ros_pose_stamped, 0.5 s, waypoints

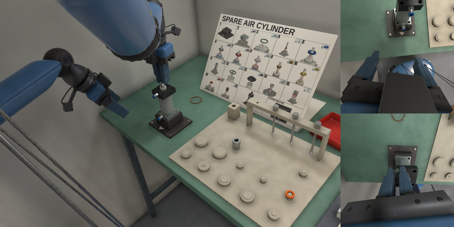R 518 160 973, 0 0 -100, 9 -100 0, 14. L 354 205 954, 46 -20 -86, -39 -92 0, 80. Base. Camera -8 -416 1431, 53 58 -61, 64 -75 -15
right_pose: {position: {x: 0.5181, y: 0.1598, z: 0.9727}, orientation: {x: 0.999, y: 0.045, z: 0.000, w: 0.001}}
right_gripper: {position: 0.0143}
left_pose: {position: {x: 0.3540, y: 0.2048, z: 0.9545}, orientation: {x: 0.946, y: -0.191, z: 0.255, w: 0.053}}
left_gripper: {position: 0.0801}
base: {forward: 0.0000, left: 0.0000, turn_left: 0.000}

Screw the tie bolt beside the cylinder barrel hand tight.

right_pose: {position: {x: 0.5174, y: 0.1605, z: 0.9725}, orientation: {x: 0.886, y: -0.464, z: 0.000, w: 0.001}}
right_gripper: {position: 0.0000}
left_pose: {position: {x: 0.3539, y: 0.2049, z: 0.9545}, orientation: {x: 0.946, y: -0.191, z: 0.255, w: 0.053}}
base: {forward: 0.0000, left: -0.0001, turn_left: 0.000}
